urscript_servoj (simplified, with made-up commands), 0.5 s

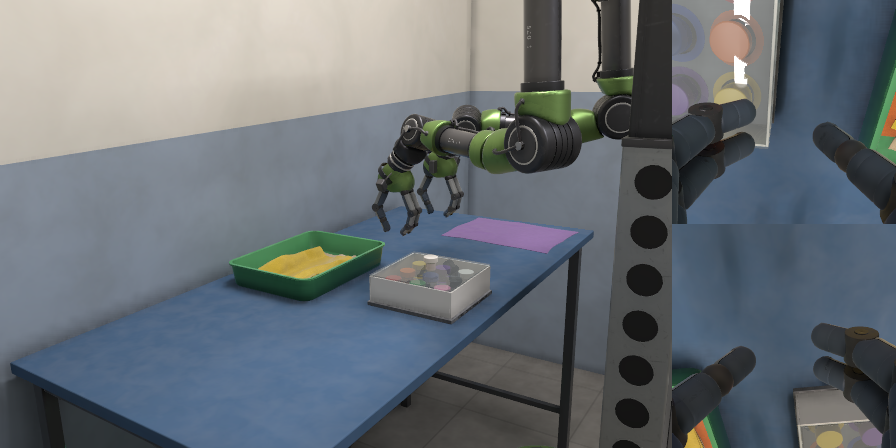R joints -24 -13 107 -18 -58 -151, 423 -100 148, 0 0 -100, -100 0 0, 34, tips 0 -26 145, 12 25 146, -12 25 147. L joints -23 -12 106 -18 -58 -152, 431 102 147, -1 0 -100, 100 0 -1, 35, tips 0 27 146, 12 -25 146, -12 -25 147. Torso joints 795. Base. Camera -352 1381 555, 58 -77 -26, -80 -59 -3
right: servoj([-0.4154, -0.2259, 1.8643, -0.3134, -1.0064, -2.6402])
right: rq_move(185)
right: set_thumb([0.000, -0.026, 0.145])
right: set_index([0.012, 0.025, 0.146])
right: set_middle([-0.012, 0.025, 0.147])
left: servoj([-0.4053, -0.2038, 1.8457, -0.3062, -1.0123, -2.6538])
left: rq_move(184)
left: set_thumb([0.000, 0.027, 0.146])
left: set_index([0.012, -0.025, 0.146])
left: set_middle([-0.012, -0.025, 0.147])
set_torso([0.795])
set_base([0.000, 0.000, 0.0000])

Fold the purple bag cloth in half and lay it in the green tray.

right: servoj([-0.4162, -0.2242, 1.8625, -0.3140, -1.0068, -2.6393])
right: rq_move(184)
right: set_thumb([0.000, -0.027, 0.145])
right: set_index([0.012, 0.026, 0.146])
right: set_middle([-0.012, 0.026, 0.146])
left: servoj([-0.4033, -0.2031, 1.8443, -0.3046, -1.0113, -2.6559])
left: set_thumb([0.000, 0.027, 0.145])
left: set_middle([-0.012, -0.025, 0.146])
set_base([-0.058, -0.135, 0.0001])
